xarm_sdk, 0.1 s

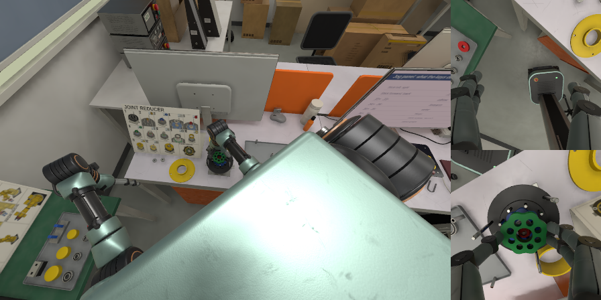R 443 -252 122, 1 1 -100, 90 43 1, 64, tips 0 -42 145, 12 39 147, -12 39 147. L 501 200 243, 0 0 -100, -16 -99 0, 126, tips 0 75 145, 12 -74 147, -12 -74 147. Base. Camera 107 -40 886, 39 -30 -87, -60 -80 0
right.set_servo_cartesian([443.0, -252.0, 121.9, 179.2, -0.2, 115.2])
right.set_gripper_position(433)
right.move_thumb(0.0, -42.4, 145.4)
right.move_index(11.5, 38.8, 146.7)
right.move_middle(-11.5, 38.8, 146.6)
left.set_servo_cartesian([501.3, 199.7, 242.9, 179.9, 0.1, -9.1])
left.set_gripper_position(850)
left.move_thumb(0.0, 75.1, 145.4)
left.move_index(11.5, -74.1, 146.5)
left.move_middle(-11.5, -74.1, 146.5)
base.move(0.0, 0.0, 0.0)

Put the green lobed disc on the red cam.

right.set_servo_cartesian([443.2, -251.6, 117.0, 179.2, -0.2, 115.2])
right.set_gripper_position(333)
right.move_thumb(0.0, -30.3, 144.4)
right.move_index(11.5, 29.2, 145.8)
right.move_middle(-11.5, 29.9, 145.6)
left.set_servo_cartesian([501.3, 199.6, 242.9, 179.9, 0.2, -9.1])
